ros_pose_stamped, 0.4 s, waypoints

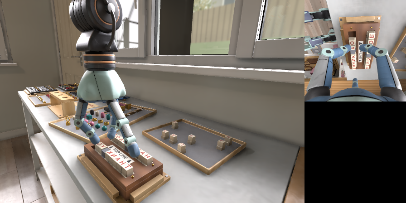R 343 7 834, 1 -1 -100, 83 -55 1, 87, tips 0 -21 147, 18 10 147, -97 56 127. Base. Camera 183 -297 1003, 69 68 -25, 71 -71 2
pose: {position: {x: 0.3430, y: 0.0068, z: 0.8336}, orientation: {x: 0.881, y: 0.474, z: 0.003, w: 0.006}}
gripper: {position: 0.0867}
thumb: {thumb_x: 0.0000, thumb_y: -0.0207, thumb_z: 0.1468}
index: {index_x: 0.0184, index_y: 0.0101, index_z: 0.1471}
middle: {middle_x: -0.0975, middle_y: 0.0560, middle_z: 0.1269}
base: {forward: 0.0000, left: 0.0000, turn_left: 0.000}

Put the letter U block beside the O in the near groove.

pose: {position: {x: 0.4764, y: -0.0784, z: 0.8368}, orientation: {x: 0.917, y: 0.398, z: 0.006, w: 0.002}}
gripper: {position: 0.0866}
index: {index_x: 0.0181, index_y: 0.0095, index_z: 0.1470}
middle: {middle_x: -0.0978, middle_y: 0.0557, middle_z: 0.1263}
